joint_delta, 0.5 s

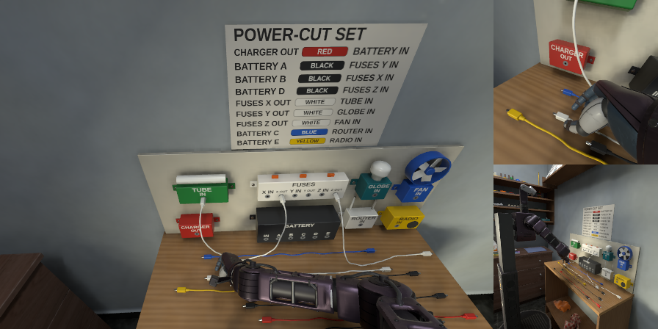R joints 40 27 -83 91 4 -44 105, 481 30 843, 5 50 -87, 100 -10 0, 12, tips 13 22 105, 13 57 106, 5 36 62, -8 34 55, -18 33 50. Torso joints 783. Base. Head -8 38. Camera 137 -13 1518, 78 -11 -61, -14 -99 0

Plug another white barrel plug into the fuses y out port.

R503496502488503506497499t501500500i500500500m500500501r500500500l500500500 B500500500
